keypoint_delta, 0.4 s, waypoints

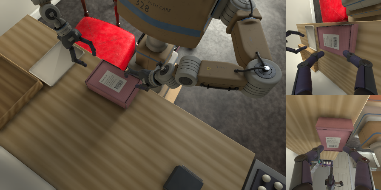R -194 778 498, 49 82 -30, 49 3 87, 51, tips 0 -34 146, 0 34 147. L 5 764 385, -54 79 30, 69 62 -38, 50, tips 0 34 146, 0 -33 147. Base. Camera 945, 6 92 39, 100 -6 0

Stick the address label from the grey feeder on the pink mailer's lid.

R502500500501501504497500496i500500500 L502500501497497501503503498t500500500i500499500 B500500500
